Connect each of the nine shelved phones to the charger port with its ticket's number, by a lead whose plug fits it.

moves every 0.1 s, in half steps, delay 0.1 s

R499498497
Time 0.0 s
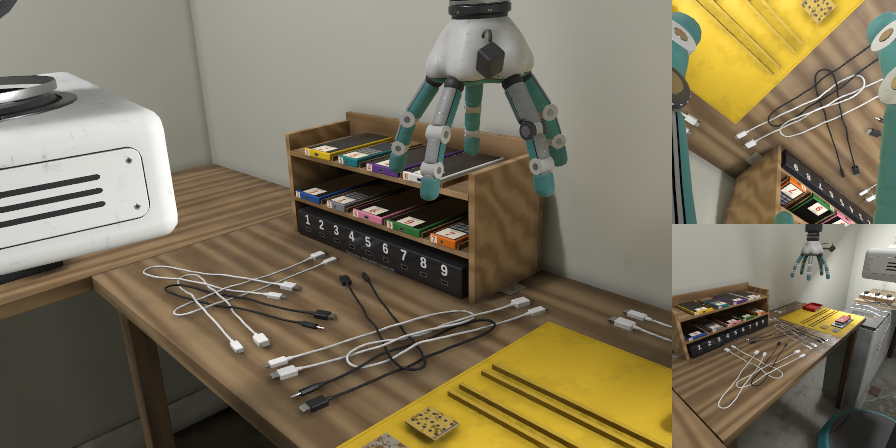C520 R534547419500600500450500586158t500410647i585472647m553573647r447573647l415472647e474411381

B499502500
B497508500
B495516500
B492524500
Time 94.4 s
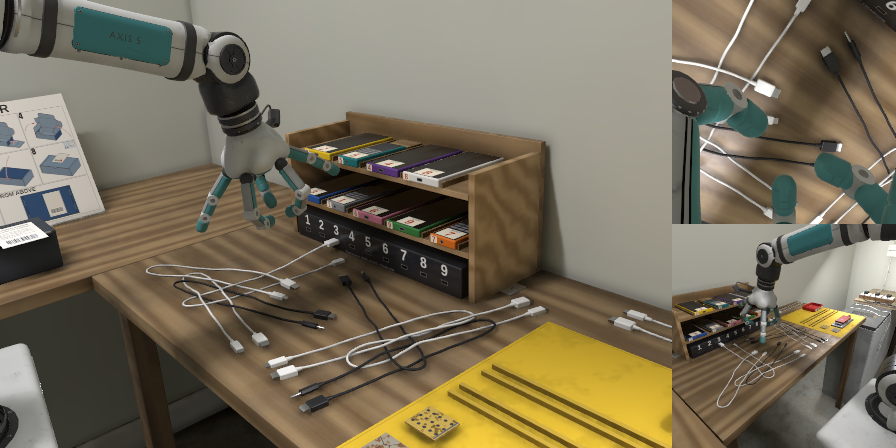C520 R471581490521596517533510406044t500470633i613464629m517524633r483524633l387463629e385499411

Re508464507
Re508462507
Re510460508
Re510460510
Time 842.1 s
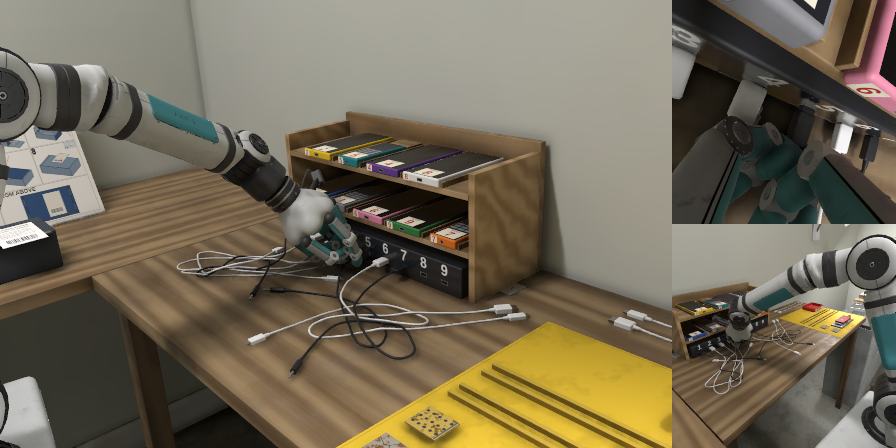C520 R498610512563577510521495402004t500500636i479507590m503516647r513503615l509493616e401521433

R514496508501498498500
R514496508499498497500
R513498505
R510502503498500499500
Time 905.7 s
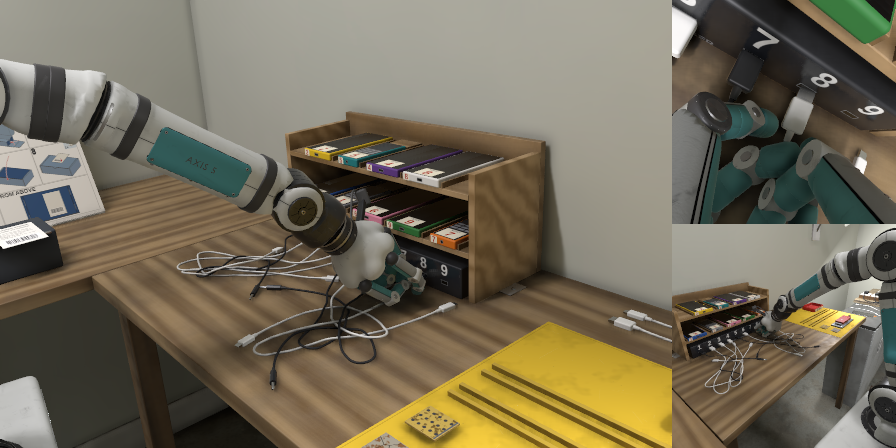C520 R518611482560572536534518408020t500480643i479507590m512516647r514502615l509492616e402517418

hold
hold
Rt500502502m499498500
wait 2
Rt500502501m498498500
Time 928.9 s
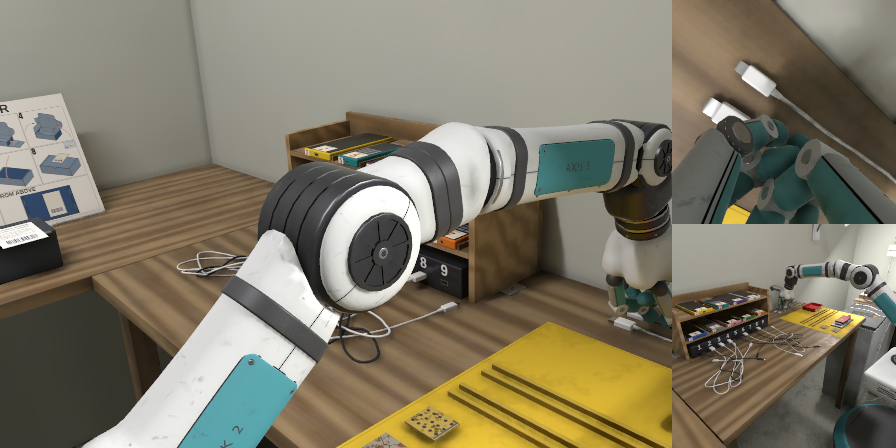C520 R597609443528594520545505411006t500491646i479506590m506508647r514503614l508495616e497544369

R495508493
R488504489
R478500481500502500500
R471498477
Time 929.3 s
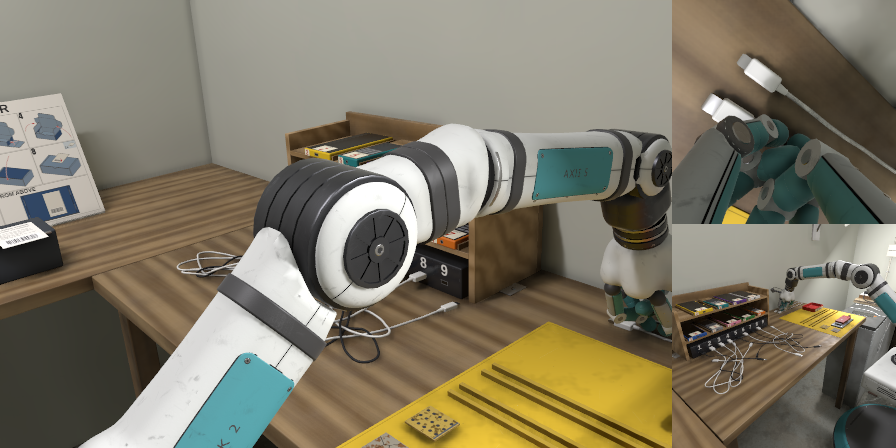C520 R595611441529594520545505411006t500491646i479506590m506508647r514503614l508495616e496543368

R468498475500502500500t500501499
R469498474500504500500t500500499
R475496479
R484492487500502500500
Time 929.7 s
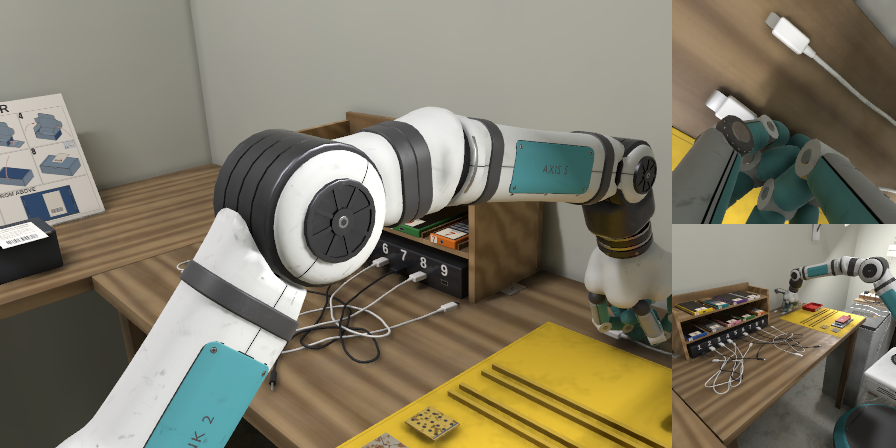C520 R589611436529594519542505410006t500492645i479506590m506508647r514503614l508495616e491536364

R496478495
R503464499
R503462502t500500501
R502466501
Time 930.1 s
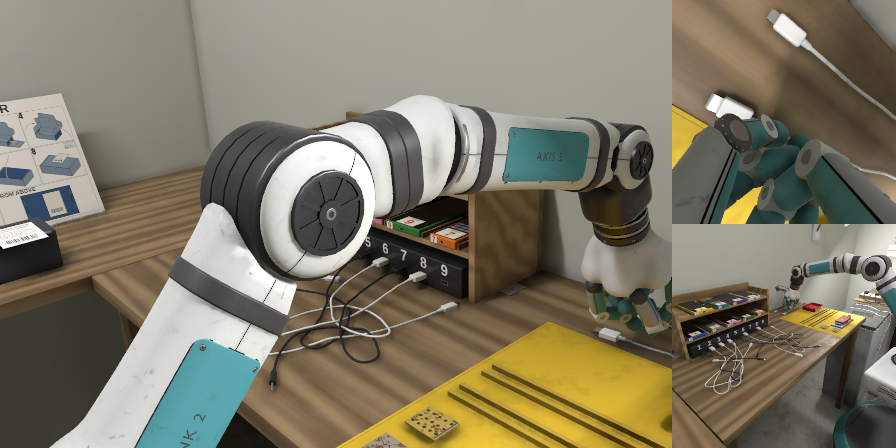C520 R588606435529594519542505409006t500491645i479506590m506508647r514503614l508495616e489534363

R501480498
R501492498
hold
hold
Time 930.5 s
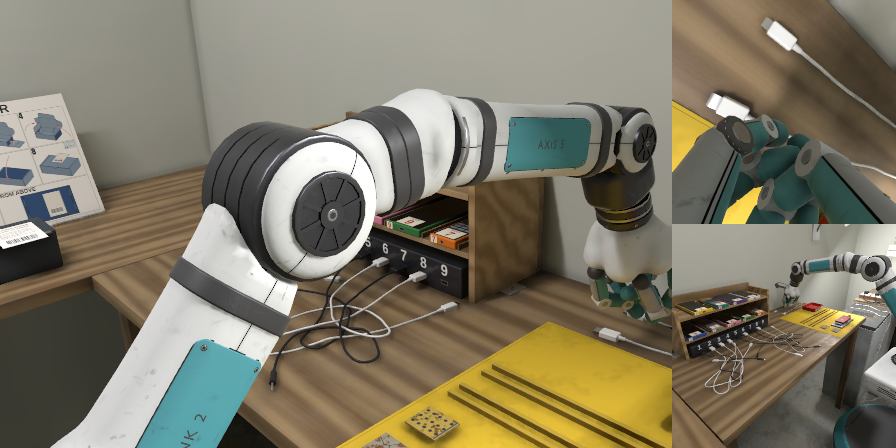C520 R588602436529594518542505409006t500491646i479506590m506508647r514503614l508495616e489535363

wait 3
Re502492501
Re503486502
Re503484502
R499500497e503484502
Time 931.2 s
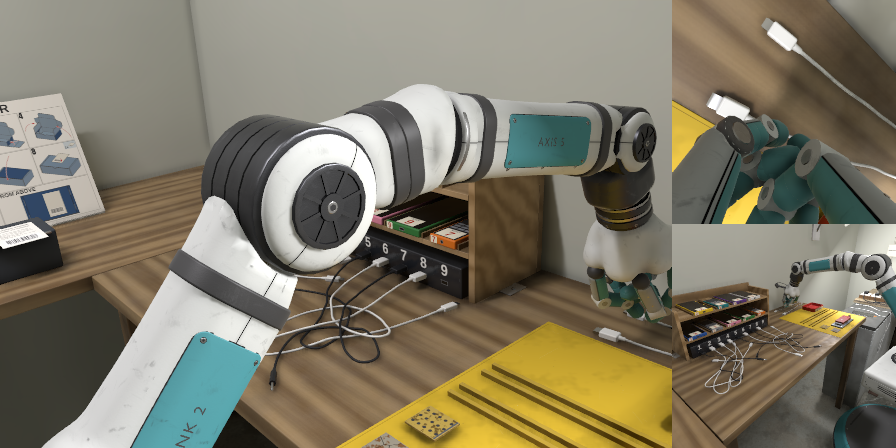C520 R588602436529594518542505409006t500491646i479506590m506508647r514503614l508495616e489533363

Re503480502
Re505478503
Re505476503
Re505472503
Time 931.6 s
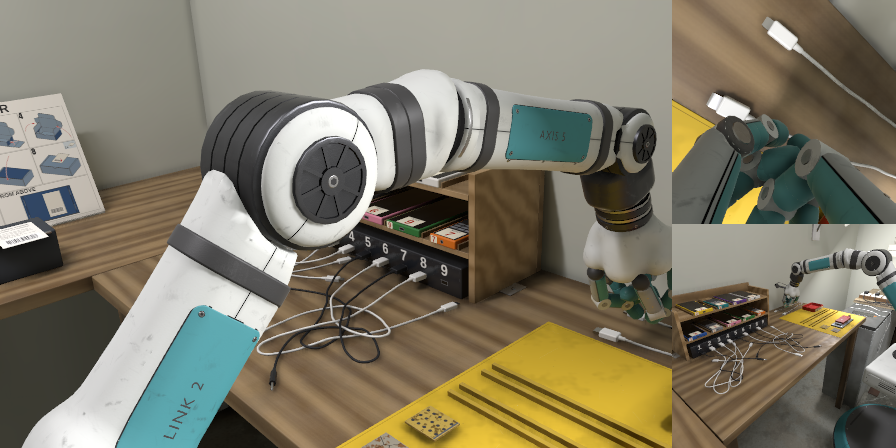C520 R588603436529594518542505409006t500491646i479506590m506508647r514503614l508495616e490528363

R499500497e507470504
Re507470504
Re508470507
Re508468507
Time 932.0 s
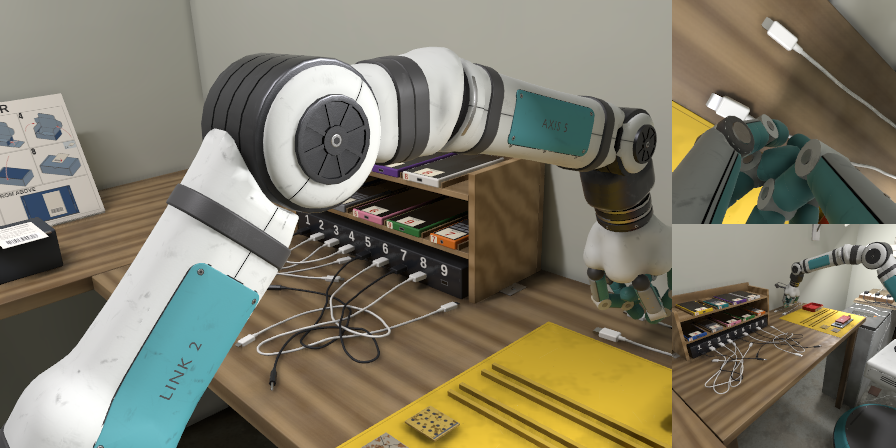C520 R589603436529594519542505409006t500491646i479506590m506508647r514503614l508495616e491522364

Re508468507
Re508470507
Re508470507
Re510470508
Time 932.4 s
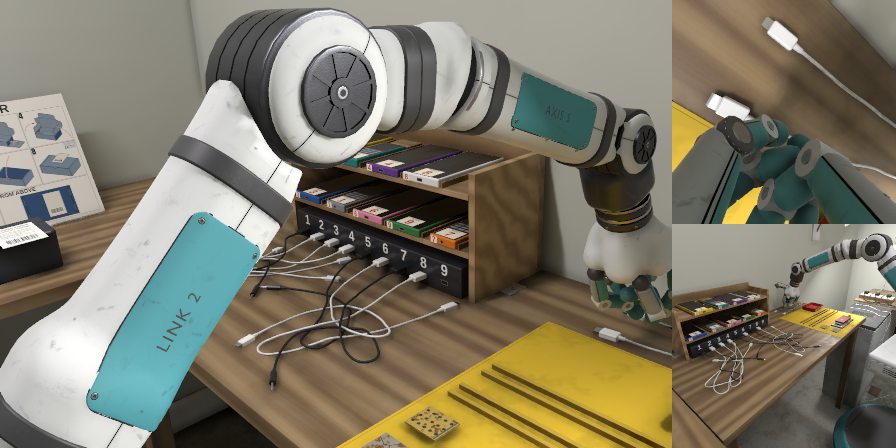C520 R588603436529594518542505409006t500491646i479506590m506508647r514503614l508495616e492514365

Re510470508
Re510472508
Re510472508
Re511472509
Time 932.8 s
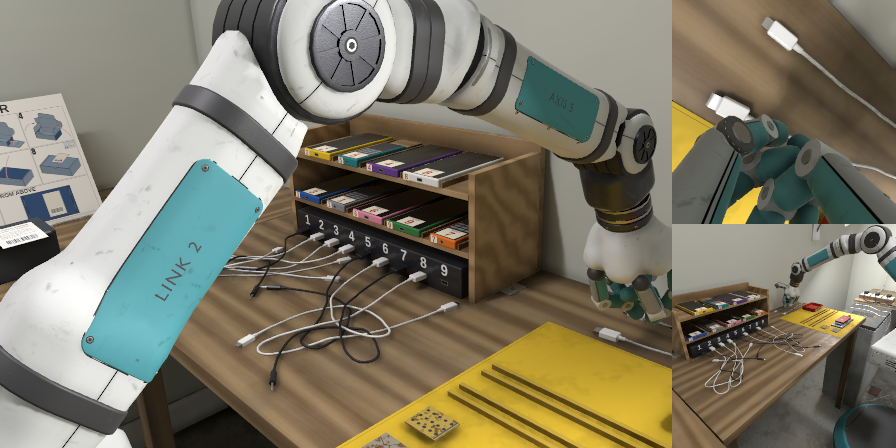C520 R588603436529594518542505409006t500491646i479506590m506508647r514503614l508495616e494507366

Re511472509
Re511474509
Re511474509
R499496497e511474509
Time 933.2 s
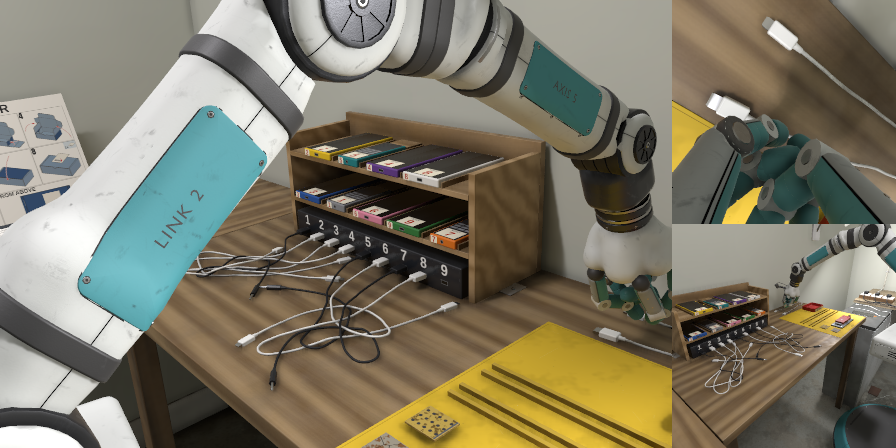C520 R588603436529594518542505409006t500491646i479506590m506508647r514503614l508495616e497500368

Re511476509
Re511478509
Re511478509
Re510482508
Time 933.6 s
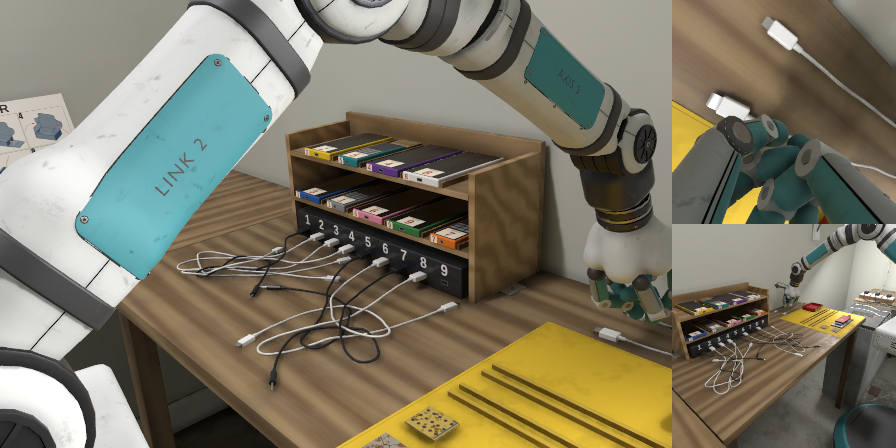C520 R588603436529594518542505409006t500491646i479506590m506508647r514503614l508495616e498495370

R499496497e508486507
Re506490506
Re507492504
hold
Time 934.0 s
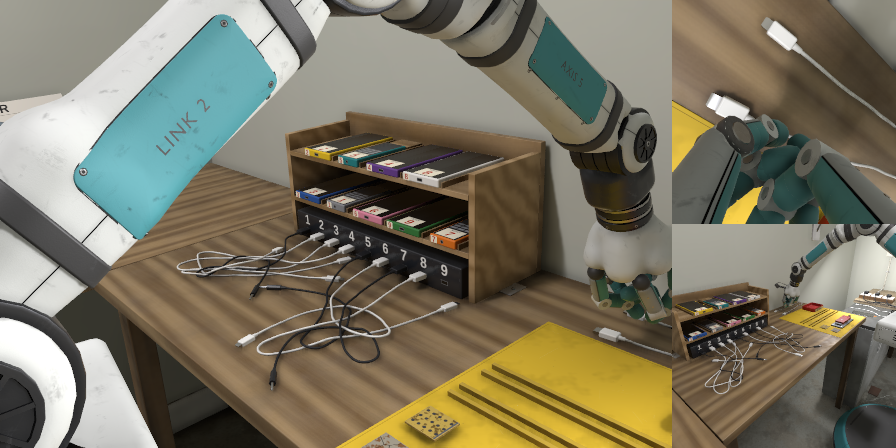C520 R588603436529594518542505409006t500491646i479506590m506508647r514503614l508495616e500491371

Re503496502
hold
hold
hold
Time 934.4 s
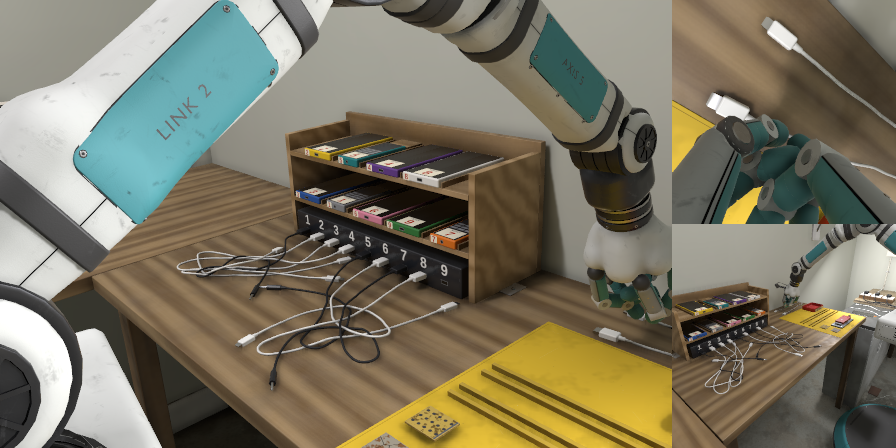C520 R588602436529594518542505409006t500491646i479506590m506508647r514503614l508495616e501490371

hold
R498494499500492500500
R500492500500484500500
R500490500502476501500
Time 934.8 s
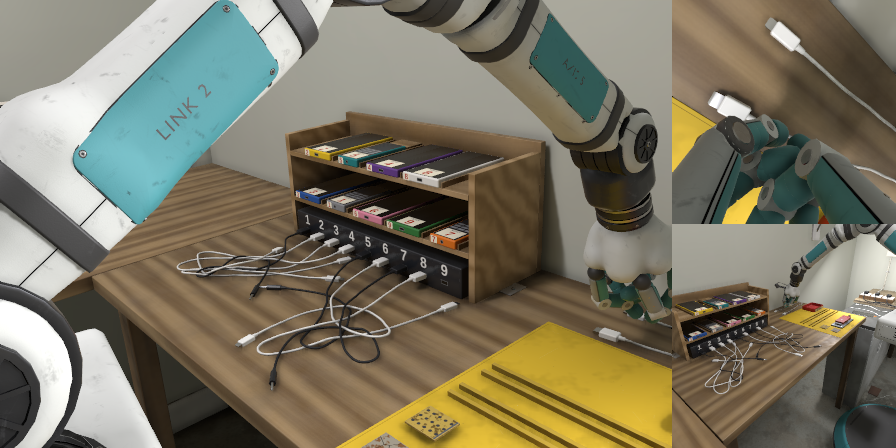C520 R588602436528594520547505412006t500491646i479506590m506508647r514503614l508495616e501490371

R499490497501470503500
R499492497501466503500
R498492499501466503500
R500492500499466502500
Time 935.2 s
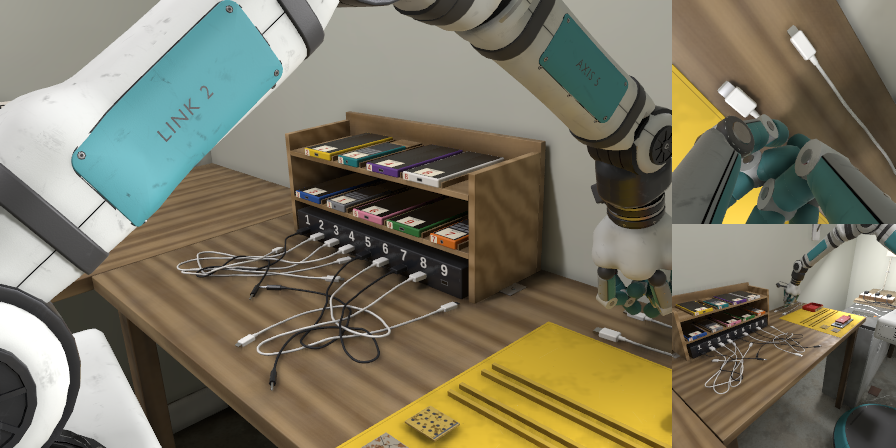C520 R588601436522594526565506424006t500491646i479506590m506508647r514503614l508495616e502490370

R498492499499466502500
R498492499501466503500
R501492498501464503500
R499492497498464503500
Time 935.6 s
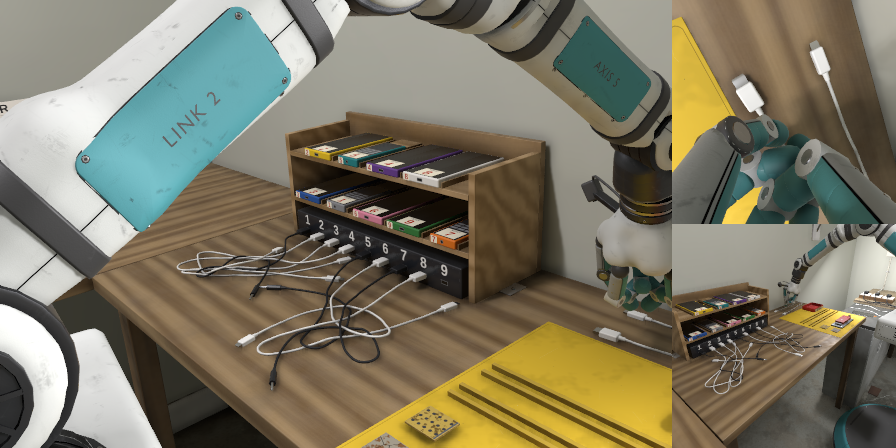C520 R588600437513595530582507444006t500491646i479506590m506508647r514503614l508495616e504492368

R498490499499466502500
R498492499499466502500
R498492499499466502500
R500492500499466502500
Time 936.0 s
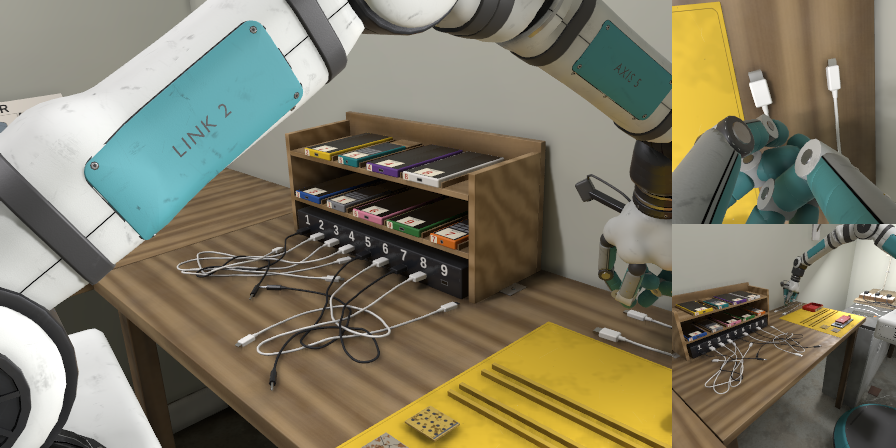C520 R587598437502595531595507470006t500491646i479506590m506508647r514503614l508495616e507496368

R500492500497466501500
R500492500497466501500
R498492499499466502500
R498492499499466502500
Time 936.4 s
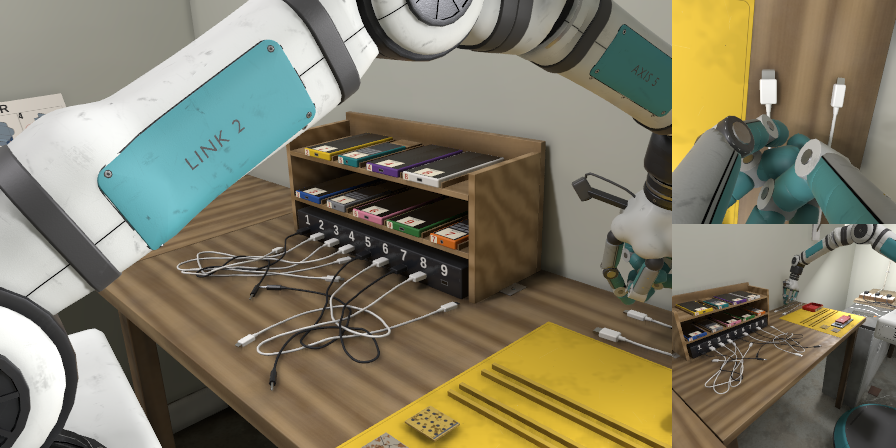C520 R587597437493596529600508496006t500491646i479506590m506508647r514503614l508495616e510501369

R497492501497466501500
R499492502497466501500
R499494502497468501500
R498494499499474502500
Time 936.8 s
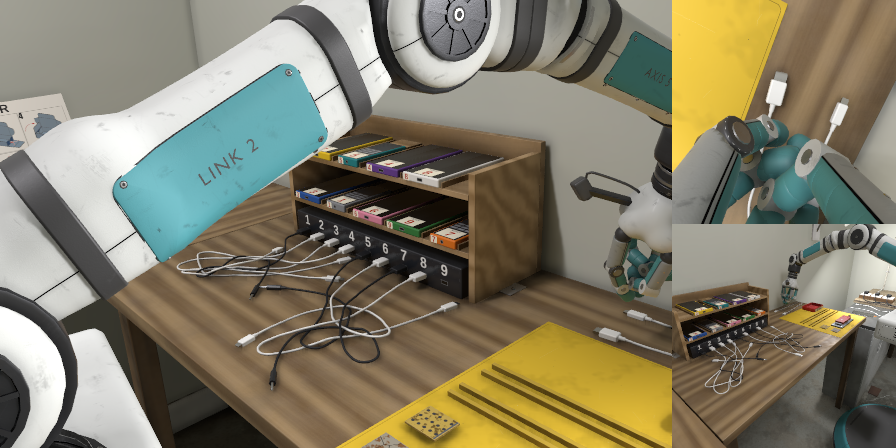C520 R587596438487596525598509519006t500491646i479506590m506508647r514503614l508495616e512505371

R497494498500480500500
R499494497500490500500
hold
R499498497500500500500
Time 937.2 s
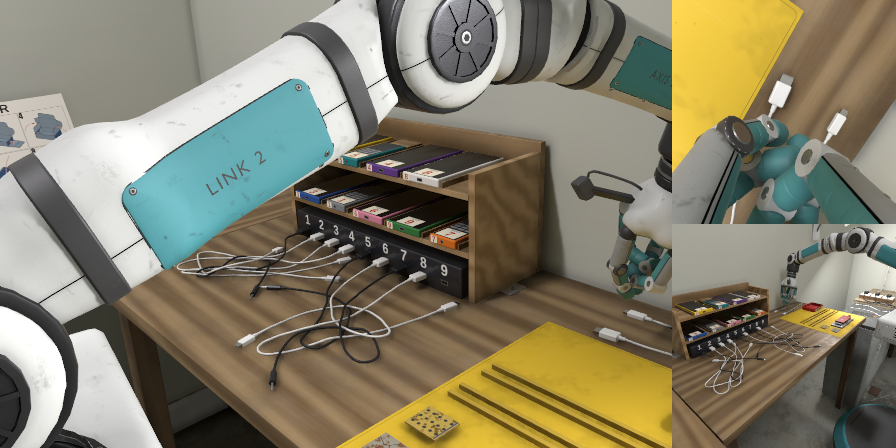C520 R587595438483596522595509530006t500491646i479506590m506508647r514503614l508495616e513509372

hold
R499498497
hold
Rt500503489i533490550m497497486r488502516l469495529
Rt500499487i595470560m501501489r483505518l403473528
Rt500495489i631458533m504505492r482508515l385468510
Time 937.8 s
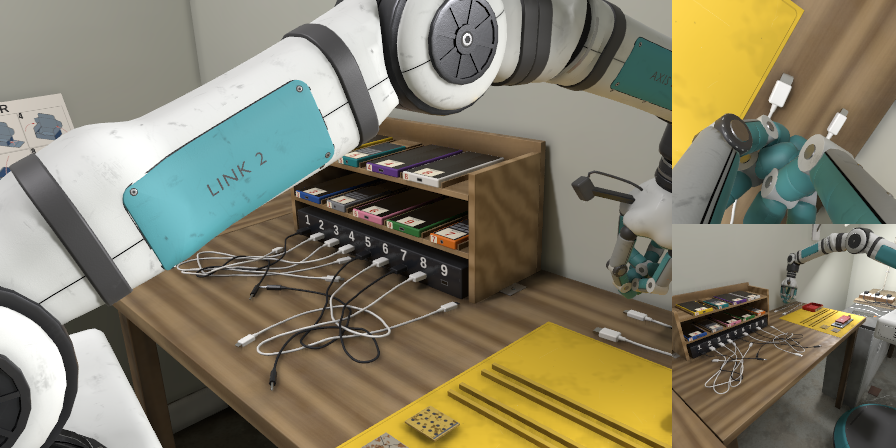C520 R587595438483596522595509530003t500490643i483504611m504507641r511505623l500495629e513509372

Rt500500489m504504493r484508507l403472499
Rt500492496m505504493r488512506l452488478
Rt500489499m505506496r490512503l483497487
Rt500488500i508498493m506508499r491510501
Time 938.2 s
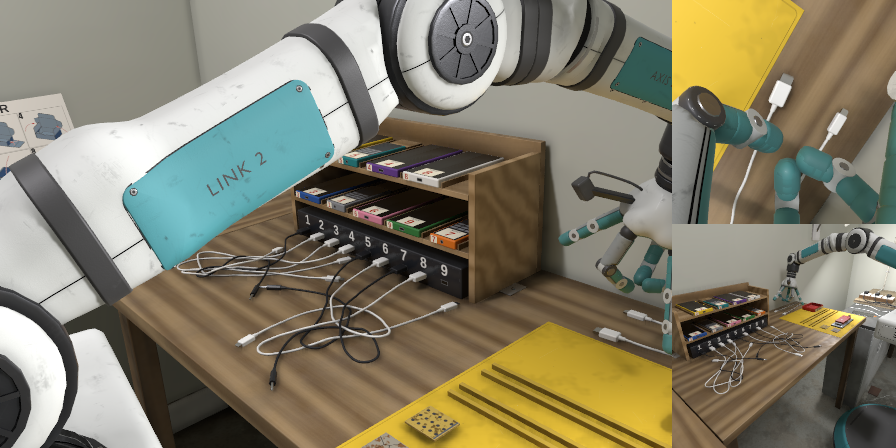C520 R587595438483596522595509530017t500483633i607465634m510514633r493514632l394464635e513509372

Rt500490501i504499496m505507500r493508500
Rt500494500r495505500l497499498
Rt500498499l498499498
Rl496499496
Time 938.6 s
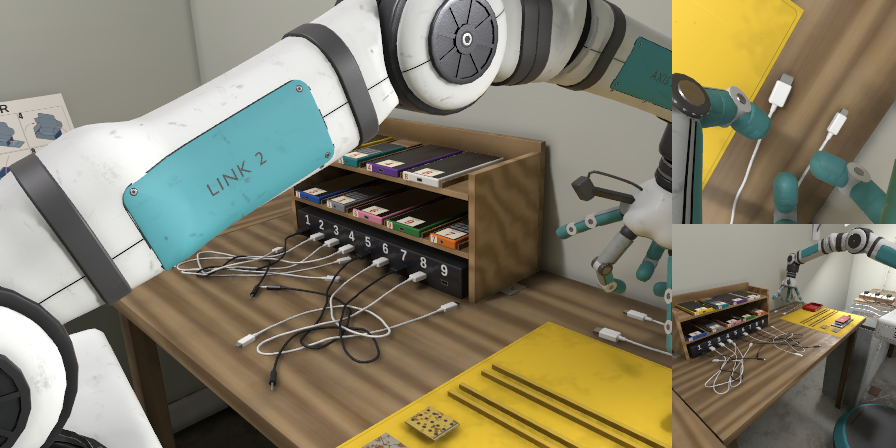C520 R587595438483596522595509530039t500472633i612464630m516522633r485522632l391465633e513509372

Rr499500500l497499497
hold
Ri495502503r502496504l511503508
Ri483506513l521507515
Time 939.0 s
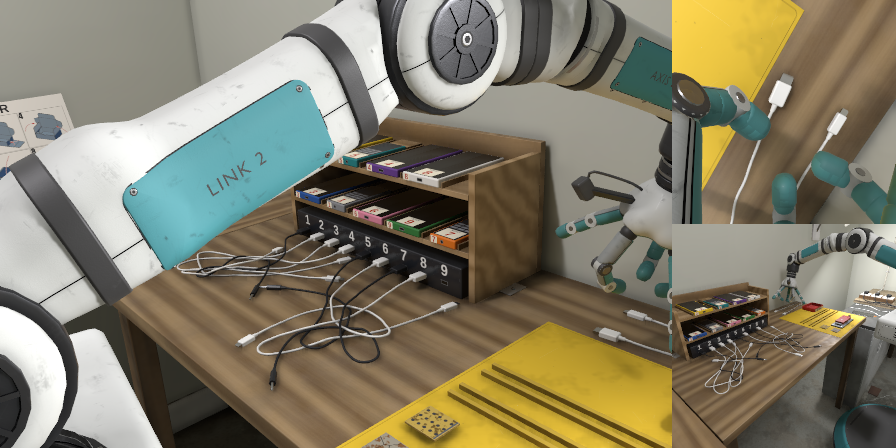C520 R587595438483596522595509530039t500472632i611464630m516522633r484522633l390464631e513509372

Ri480507514r502497504l521507514
Ri478507513r499501505l522507512
Ri477507511r498503505l523507509
Ri477507509r497504505l523508508
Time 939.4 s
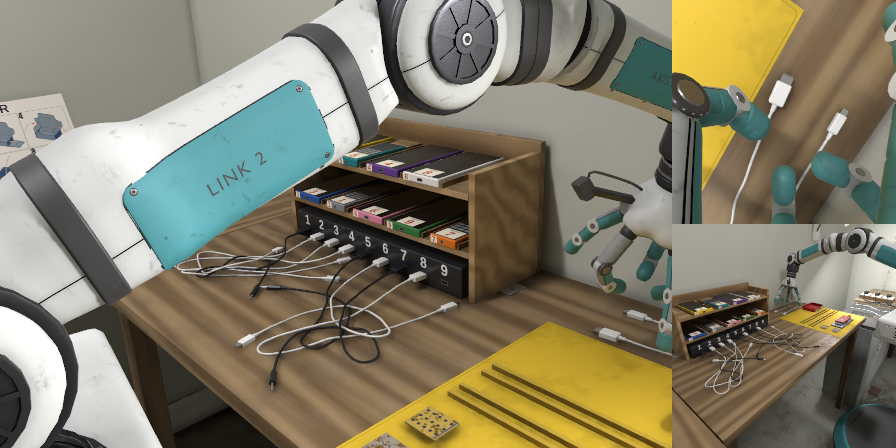C520 R587595438483596522595509530039t500472632i587472646m516522633r484522640l417473648e513509372

Ri476507507r497505505l524508506
Ri476508505r497505505l524508503
Ri476508503r497504504l521507501
Ri476508500l516505500
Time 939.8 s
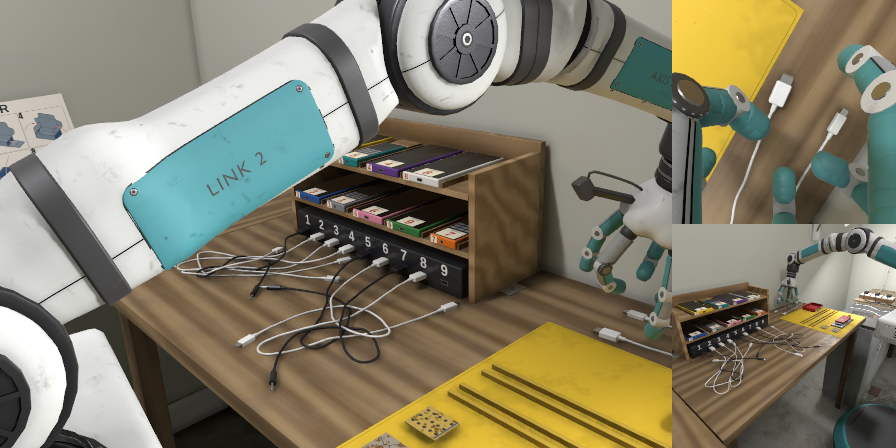C520 R587595438483596522595509530043t500473633i559481653m516522633r480527646l445482653e513509372

Ri476508498l513504498
Ri476508496l510503498
Ri477507494l508502497
Ri478507492l507502497
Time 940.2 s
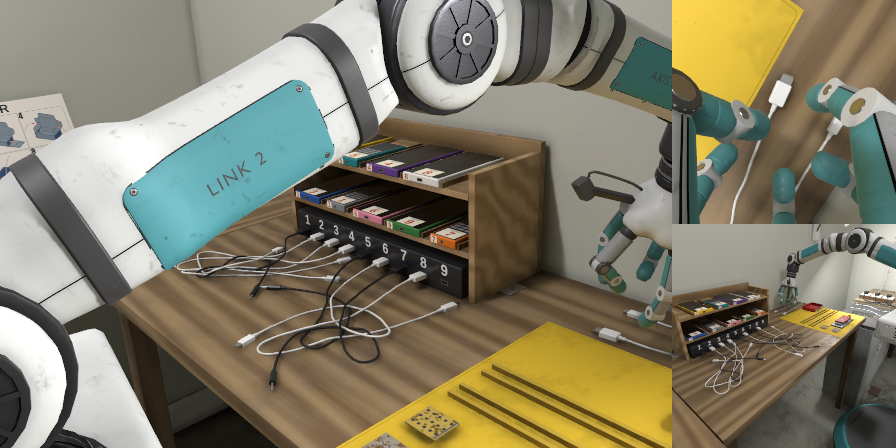C520 R587595438483596522595509530044t500472632i530490650m516522633r479528647l459487651e513509372

Ri479507491l506502497
Ri480507489l506502496
R497496498i481506487
Ri482506486
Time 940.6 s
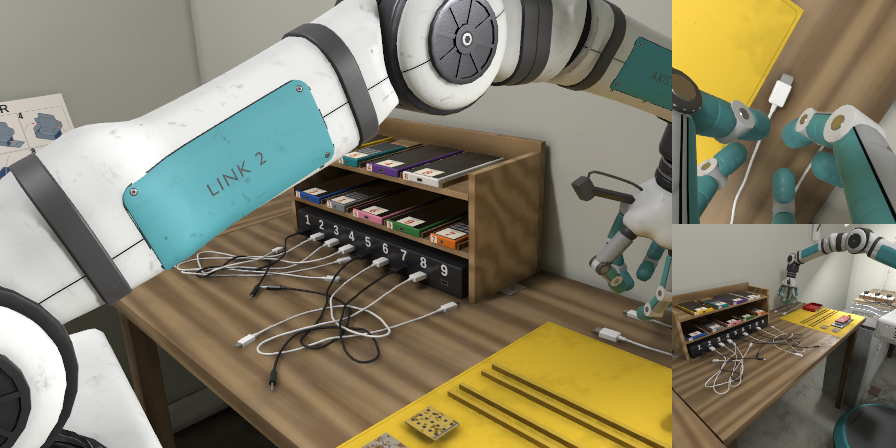C520 R587595438483596522595509530044t500472632i505498638m516522633r479528647l467489647e513509372

Ri484505485
Ri485505483
Ri486504482
Ri488504482
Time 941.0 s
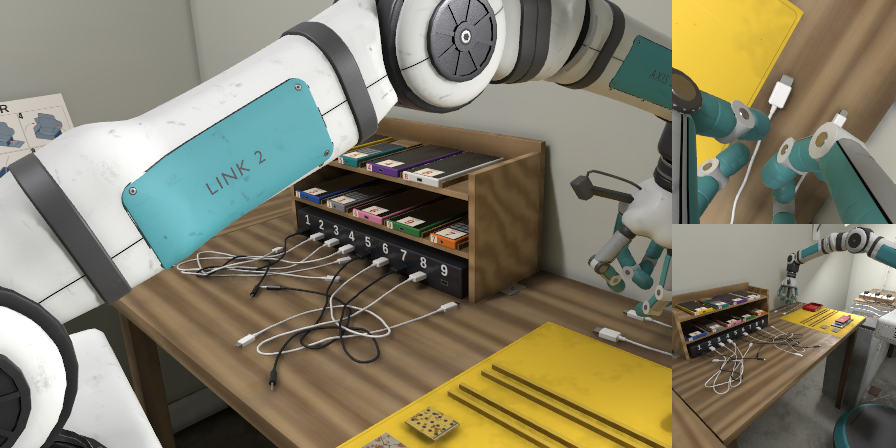C520 R587595438483596522595509530044t500472632i486504619m516522633r479528647l467489646e513509372

Ri493502485
Ri496501488
R499498497i499500491
Ri500500492
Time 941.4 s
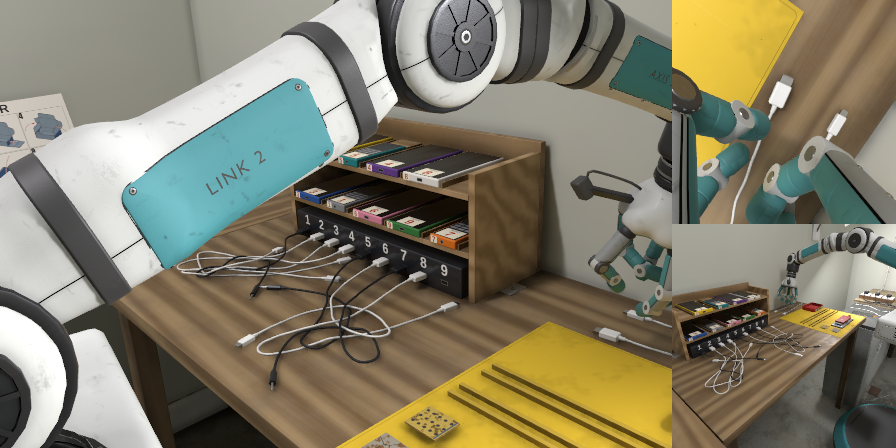C520 R587595438483596522595509530044t500472632i479507603m516522633r479528647l467489646e513509372

Ri501500492
Ri501500493
hold
hold
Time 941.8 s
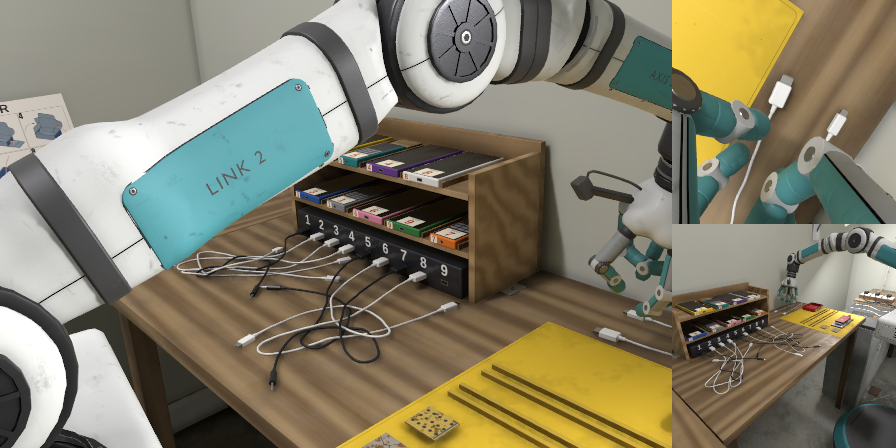C520 R587595438483596522595509530044t500472632i480506593m516522633r479528647l467489646e513509372

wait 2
Rr505493500l508503500
Rr506492502l510503502
Rr512483491l520507491
Rr513483490l520507490
Rr512483489l520506489
